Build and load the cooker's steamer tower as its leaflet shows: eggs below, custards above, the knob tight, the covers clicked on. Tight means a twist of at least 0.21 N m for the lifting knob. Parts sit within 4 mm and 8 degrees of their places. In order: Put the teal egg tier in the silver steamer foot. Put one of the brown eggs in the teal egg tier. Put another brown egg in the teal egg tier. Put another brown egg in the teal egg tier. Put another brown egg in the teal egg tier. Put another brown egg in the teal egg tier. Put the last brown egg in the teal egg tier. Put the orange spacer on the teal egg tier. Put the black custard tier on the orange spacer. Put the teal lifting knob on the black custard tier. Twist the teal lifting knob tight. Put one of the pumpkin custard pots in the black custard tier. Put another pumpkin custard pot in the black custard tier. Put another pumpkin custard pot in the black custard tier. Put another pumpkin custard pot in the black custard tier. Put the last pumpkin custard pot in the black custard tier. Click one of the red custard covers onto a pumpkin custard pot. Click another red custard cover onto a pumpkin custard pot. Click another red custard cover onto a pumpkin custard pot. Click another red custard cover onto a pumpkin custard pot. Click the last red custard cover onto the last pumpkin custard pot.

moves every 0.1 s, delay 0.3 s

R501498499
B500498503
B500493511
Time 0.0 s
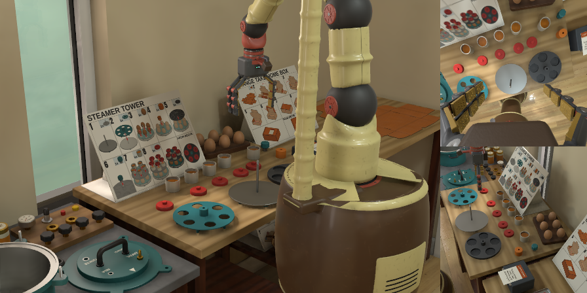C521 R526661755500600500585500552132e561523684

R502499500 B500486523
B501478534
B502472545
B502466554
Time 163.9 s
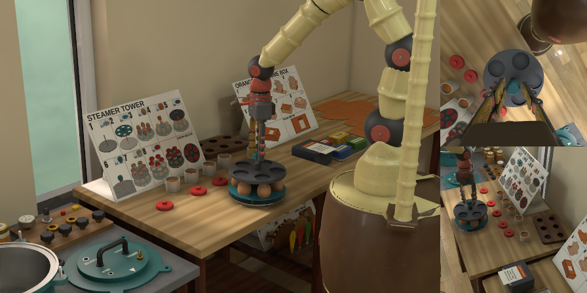C521 R531691739500600500526500403040e599550702

R501486500500500500521
R502477505
R501470511500499500500
R501474524
R501484537500498500500
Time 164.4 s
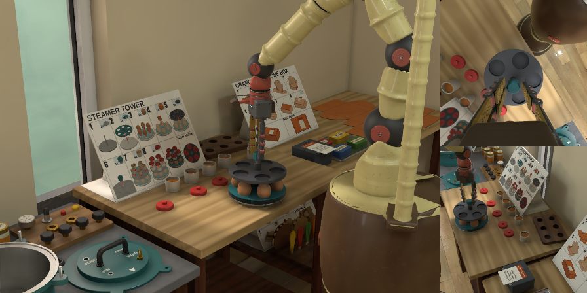C521 R531687739500600500526500403040e602549701

R501495547
R502504552500498500500
R503510553
R503513552501498500500
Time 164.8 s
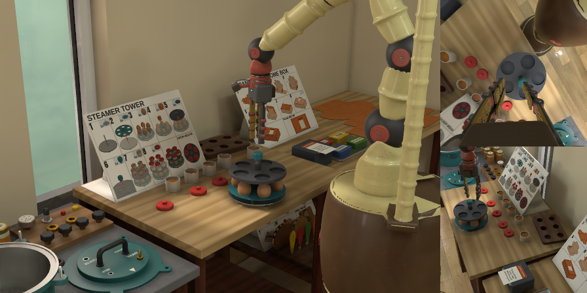C521 R531678749500600500527500404046e602548702

R502515550501498500500
R502517550501498500500
R502519549502498500500
R502521548502498500500
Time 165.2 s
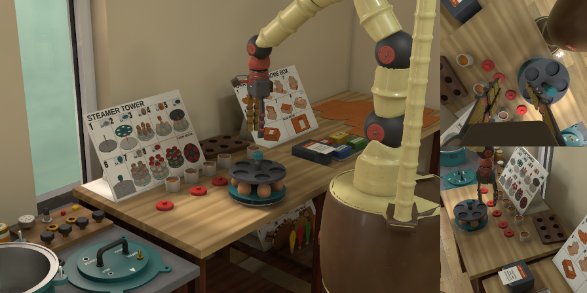C521 R531682771500600498530499405061e594552714

R502522547502498500500
R502523547501498500500
R502524545501498500500
R502525543502498500500
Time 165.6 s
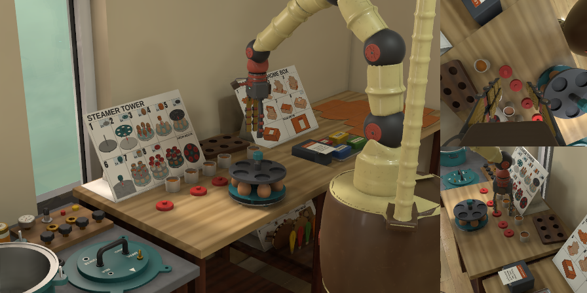C521 R531692795500600498533498405061e585561734

R501525536502498500500
R501523527
R501519516
R501514507
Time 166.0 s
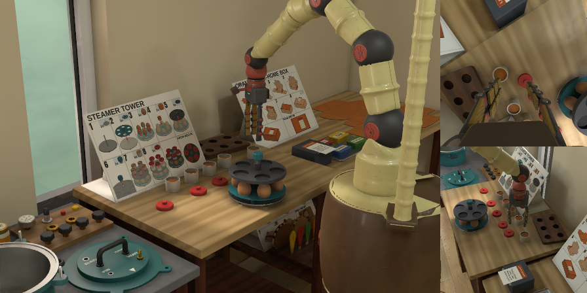C521 R531703815500600498535498406061e580572748

R501507502
R500501499501499500500
hold
R501499499
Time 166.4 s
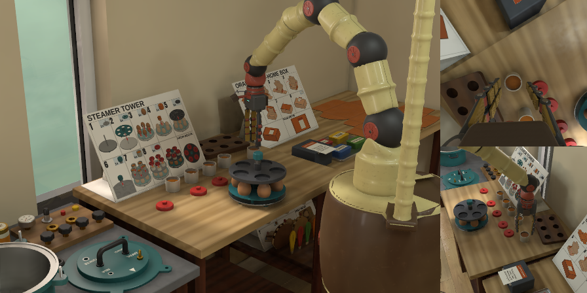C521 R531710822500600499536499407061e578576753

R501499499
R501503499
R500507499
R500511499
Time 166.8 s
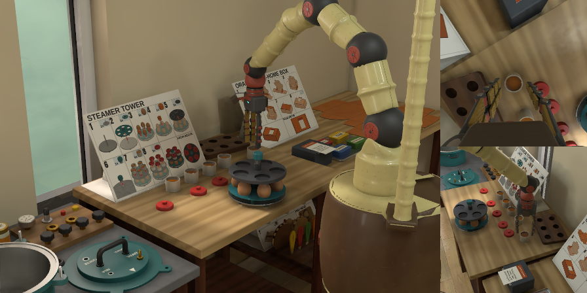C521 R531711822500600499537499407061e578577753

R500512499
R501511498
R501508498
R501504499
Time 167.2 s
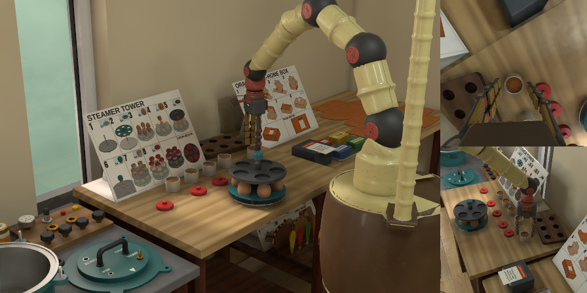C521 R531715822500600499537499407061e577579755

hold
R501498499
R501498498500500501483
hold
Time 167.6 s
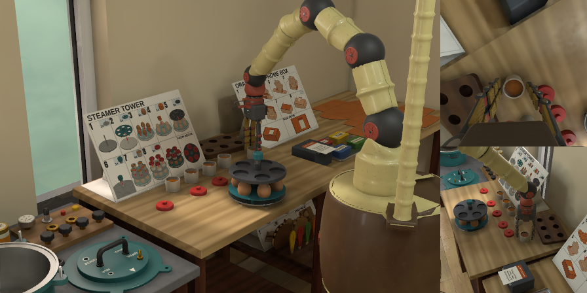C521 R531719822500600499537499407061e576581756

hold
hold
hold
hold
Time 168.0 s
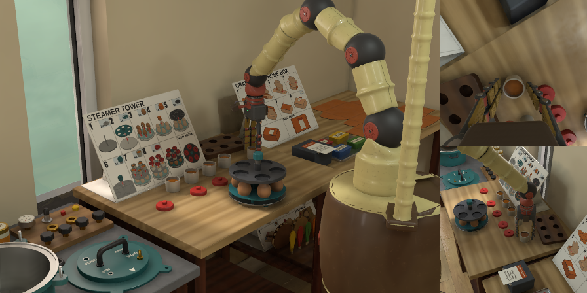C521 R531719822500600499537499407061e576581756

hold
hold
hold
R501498499500500500494
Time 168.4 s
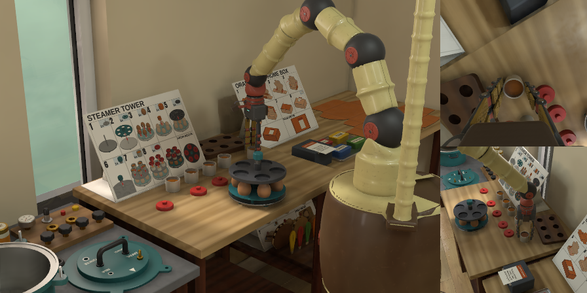C521 R531719822500600499537499407048e576581756

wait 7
R500498498
R500497498
hold
hold
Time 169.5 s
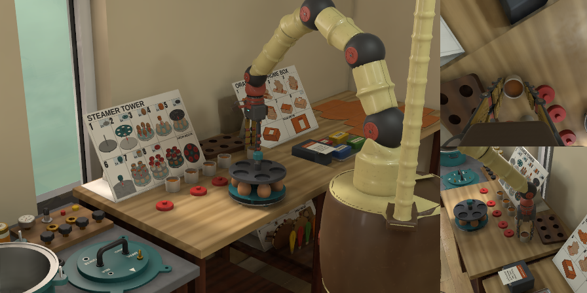C521 R531719822500600499537499407048e576581756

hold
R501496499
R501493499
R501490499
R501489498
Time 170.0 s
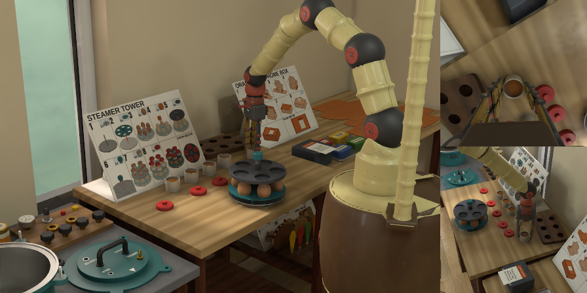C521 R531719821500600499537499407048e576581756

R501487498
R500485498
R501482495
R502481489
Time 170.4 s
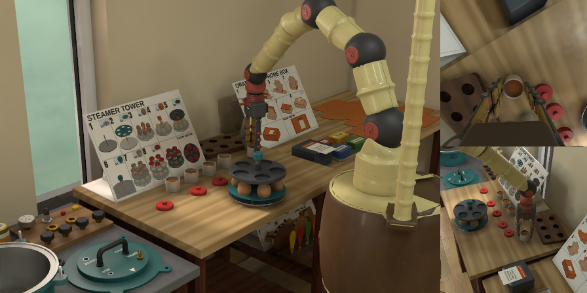C521 R531716821500600499537499407048e577578754

R503479482
R505479474
R506478465
R507478458
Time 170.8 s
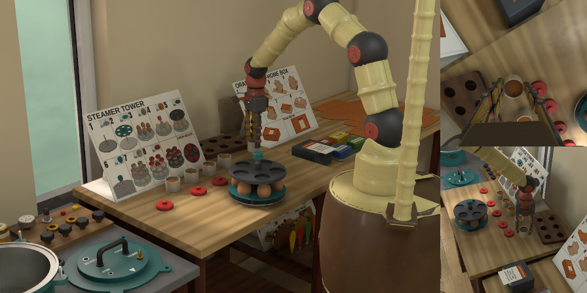C521 R531709818500600499537500407048e579573749

R509479453
R509480450
R509482449
R509484449
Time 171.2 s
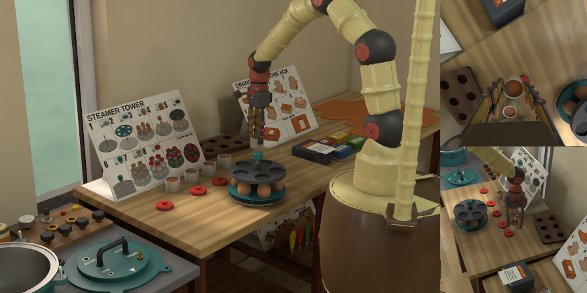C521 R534701806499600500537500407048e583566740

R509485448
R509486447
R509487447
R509489448
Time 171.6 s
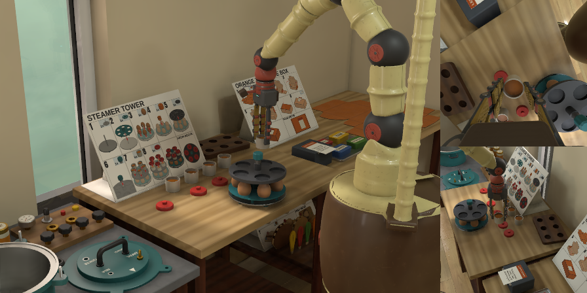C521 R538693782499600500537500407048e593555720

R509491448
R509493450
R508497455
R507501461
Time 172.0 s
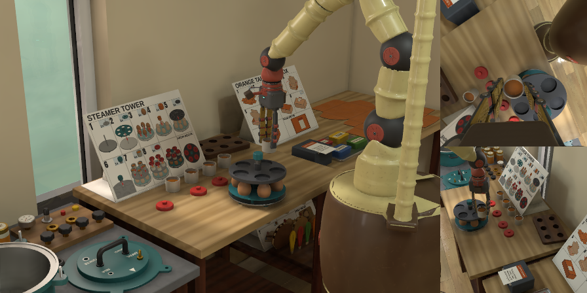C521 R542689759500600500537501407048e603550705

R505506470
R504511479
R503512489
R501510496
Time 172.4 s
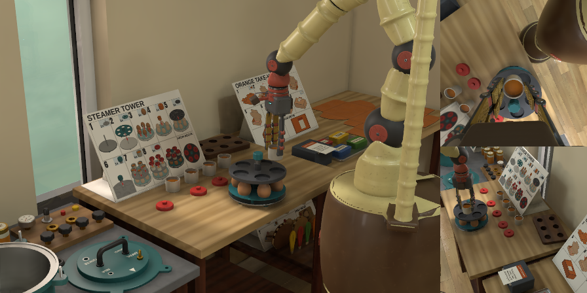C521 R546688741500600500537500407048e610548697

hold
hold
hold
R501499500
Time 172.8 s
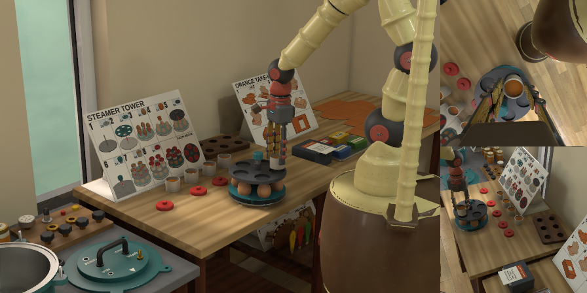C521 R546694737500600499537499407048e608549698

hold
R501501501
R501503501
R502504501
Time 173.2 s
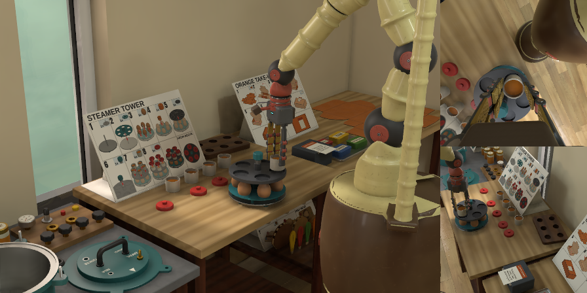C521 R546694737500600499537499407048e608549698

R501504501
R501503500
R501503500
R501502500
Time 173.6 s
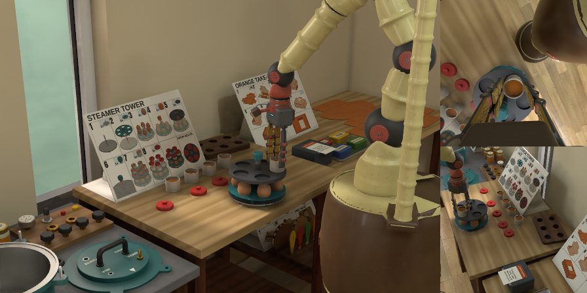C521 R546695737500600499537499407048e607549699

R501501500501500500510
R501500500501500500508
hold
hold
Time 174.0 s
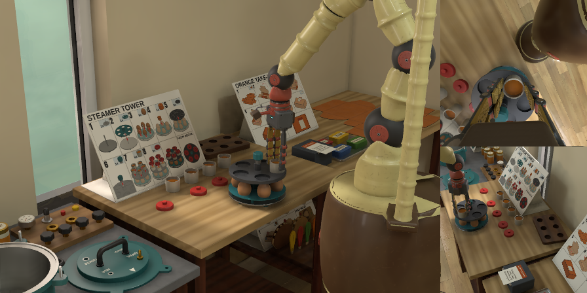C521 R546698737500600499537499407048e605550700

hold
hold
hold
hold
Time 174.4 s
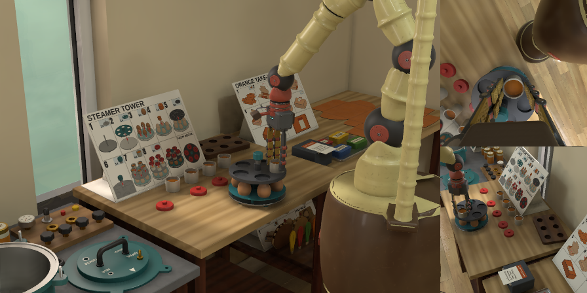C521 R546698737500600500537500407055e605550700

hold
hold
R501499501
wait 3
R501491500
R501482501500500500505
R498472506500498500500
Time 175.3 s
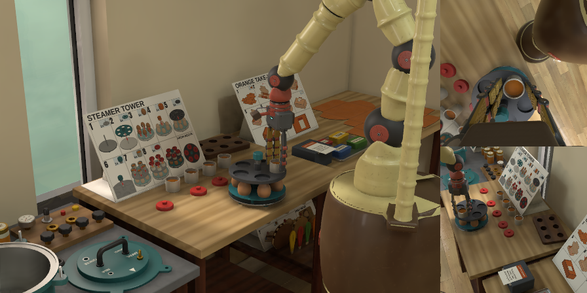C521 R546698737500600500537500407056e605550700

R493468513500496500500
R484473526499494500500
R477483537499492499500
R472494545500491499500
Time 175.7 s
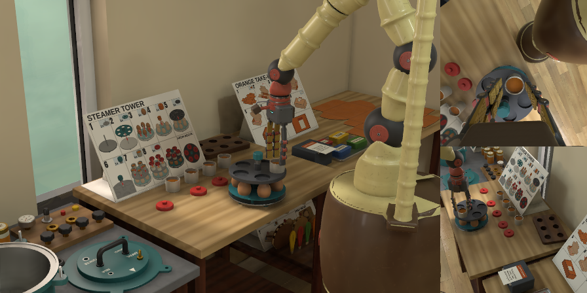C521 R545689739500600500539500408059e610548697

R471502547500490500500
R472507546501490501500
R473509545501491501500
R472512545501491501500
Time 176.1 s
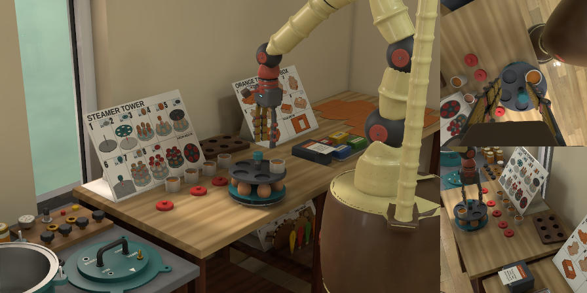C521 R536684753501600499548499412061e601549704

R472516545501490501500
R472519544501490500500
R473521543502491500500
R474524541502491501500
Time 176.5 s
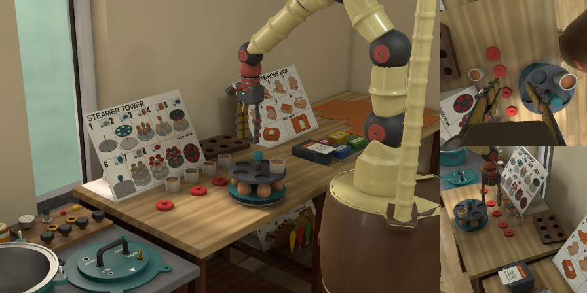C521 R521689775500600498561498421061e583558723

R476526537501491502500
R481526529501492501500
R487525521502493501500
R493521511502495501500
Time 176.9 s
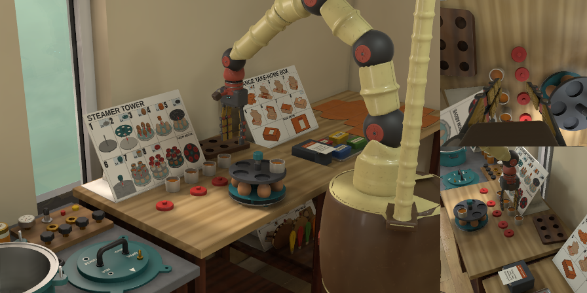C521 R509699794501600498572498431061e570570738

R497515503
R500507499501499501500
hold
hold
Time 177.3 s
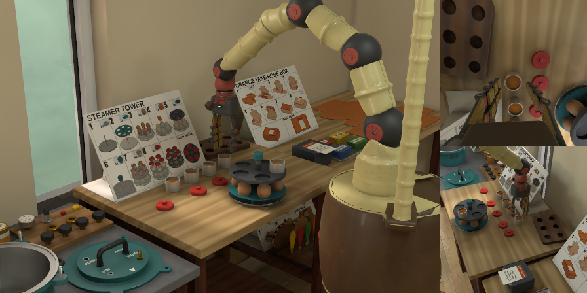C521 R504710802501600499578498437061e564578744

hold
hold
hold
R500498498
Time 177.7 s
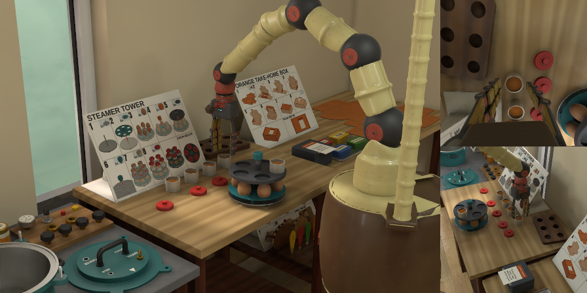C521 R504711802500600499578499438061e564578744

hold
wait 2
R501503498
R501508498
R501512498
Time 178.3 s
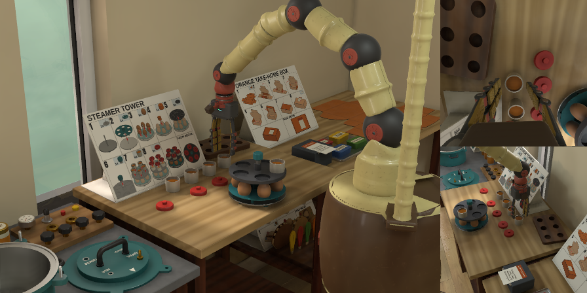C521 R503711801500600499578499438061e564578744

R500512499
R501510499
R501507498
hold
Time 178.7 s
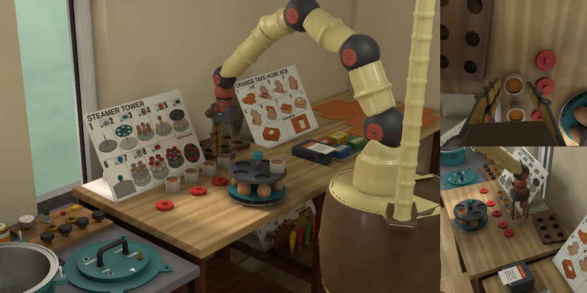C521 R503716801500600499578499438061e563580745

hold
hold
R501499499500500500483
hold
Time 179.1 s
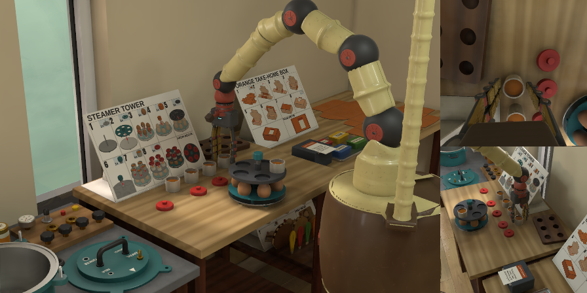C521 R503719801500600499578499438061e562582746

hold
hold
hold
hold
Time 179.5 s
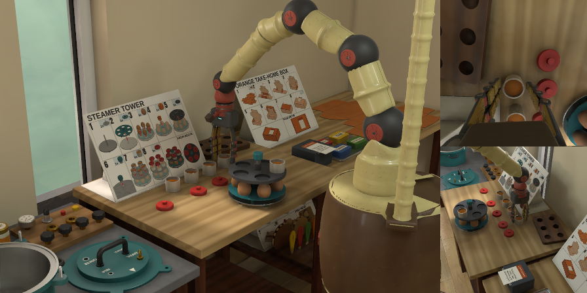C521 R503719801500600499578499438061e562582746

hold
hold
hold
R500498499500500500495
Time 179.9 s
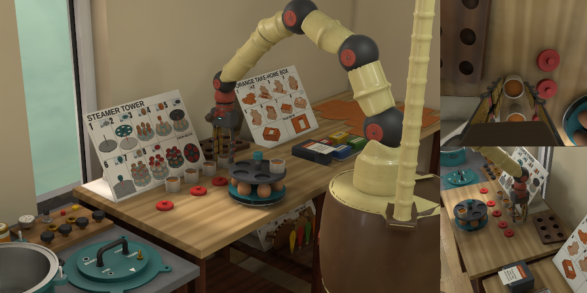C521 R503719801500600499578499438048e562582746

hold
hold
R501498499
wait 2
R501496499
R501493499
R500490499
R500489499
R501487499
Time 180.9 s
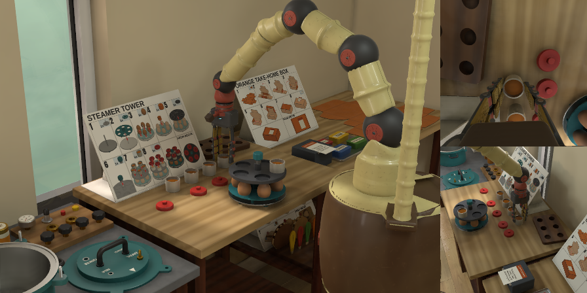C521 R503719801500600499578499438048e562582746

R501485498
R501482498
R503479496
R506475491500498500500
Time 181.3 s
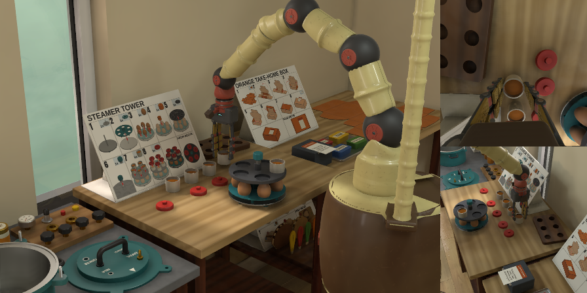C521 R503714801500600499578499438048e564579744

R510473485500495500500
R516472477500493500500
R521472469500493500500
R525475463500492500500
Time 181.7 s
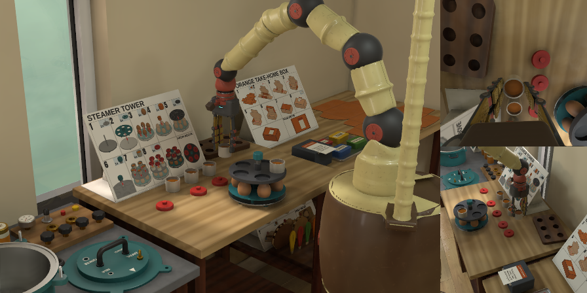C521 R504707800500600499579499439048e566575741

R527478460499492499500
R529483458499492499500
R529486458499491499500
R529489458499491499500
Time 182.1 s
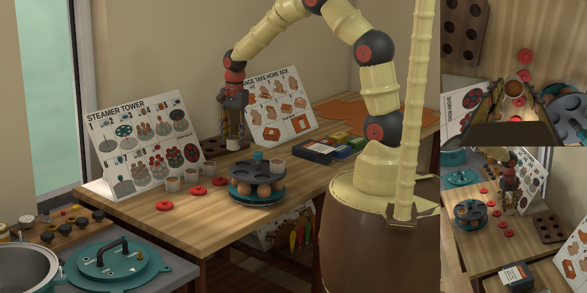C521 R513696788499600500585501448048e576564730

R528491459499492499500
R526495462499493499500
R522499467499494500500
R517504474499496500500
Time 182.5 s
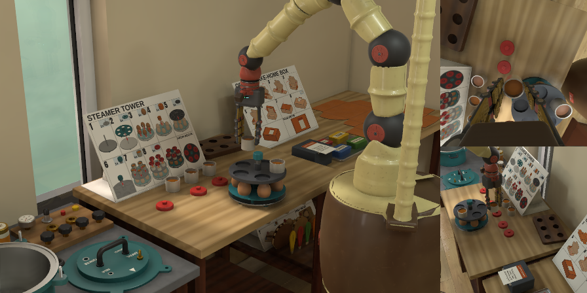C521 R525690770500600500591500459048e589555717

R514507480499498499500
R509509489
R504508496
R501504499
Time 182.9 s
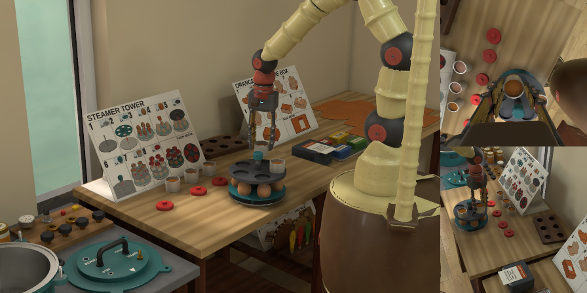C521 R535690756500600500594500467048e597551708

hold
hold
R502498499
hold
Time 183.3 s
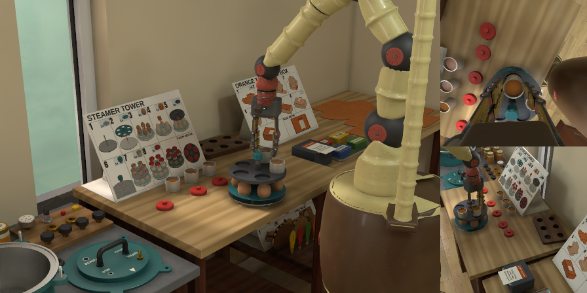C521 R537694753501600499595499468048e597552708

hold
hold
R501499501
hold
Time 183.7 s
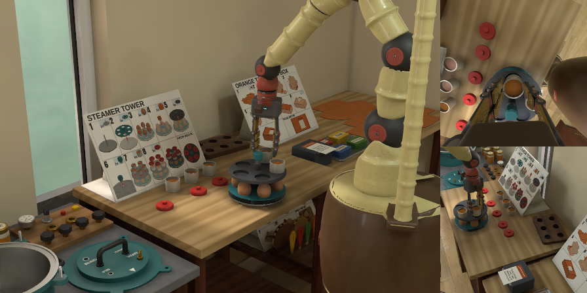C521 R537694753500600499595499468048e597552708

R501498500
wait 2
R501500499
R501502499
R501503499500499501500
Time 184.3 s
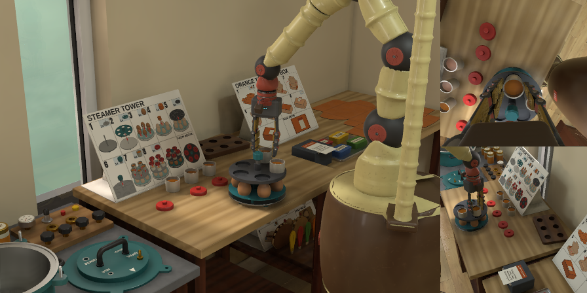C521 R537694754500600499595499468048e597552708

R501503499
R501503500500500500500
R501504500
R501503500
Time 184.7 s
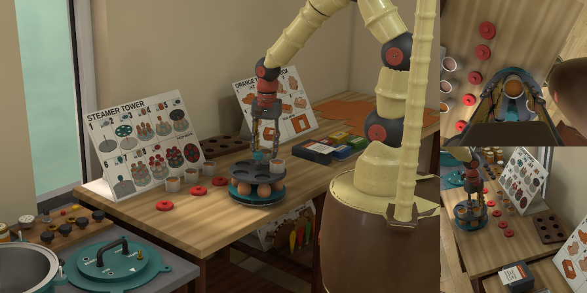C521 R537696753500600499595500469048e597552709

R501501499
R501500499500500500510
R501499499500500500508
hold
